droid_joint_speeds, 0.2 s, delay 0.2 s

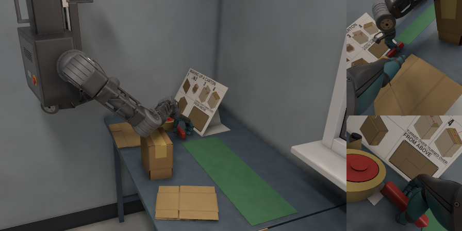R joints 42 19 -63 74 16 -61 56, 615 -78 816, -3 0 -100, 100 -1 -3, 54, tips 15 12 125, 21 80 125, 4 82 125, -12 82 121. L joints -4 16 -34 126 6 -84 12, 367 59 889, -11 5 -99, -88 46 12, 30, tips 55 -104 75, 27 -144 97, 5 -153 101, -17 -142 101. Torso joints 428. Base. Camera -321 -1403 1652, 50 76 -41, 84 -55 1

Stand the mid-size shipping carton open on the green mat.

[0.01, 0.03, 0.02, 0.07, 0.02, -0.06, -0.01, 0.44, 0.000, 0.000, 0.000, 0.001, 0.009, 0.001, 0.000, 0.000, 0.000, 0.000, 0.000, 0.000, 0.00, 0.00, 0.00, 0.00, 0.00, 0.00, 0.00, 0.69, 0.000, 0.000, 0.000, 0.000, 0.000, 0.000, 0.000, 0.000, 0.000, 0.000, 0.000, 0.000, 0.000, 0.000, 0.000, 0.00]
